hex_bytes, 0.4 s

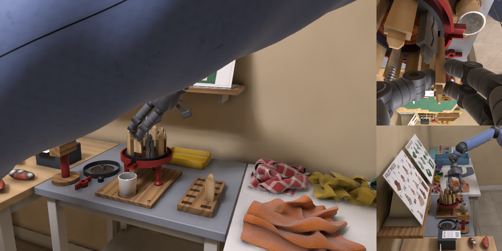R -139 203 728, -60 79 16, -30 -3 -96, 7, tips 0 -15 176, 15 15 178, -15 14 178. Base. Camera 395, 1 24 97, 100 -3 0

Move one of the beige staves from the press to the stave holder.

9AB9246C483980079EFFF800800800800800800800800800800800800
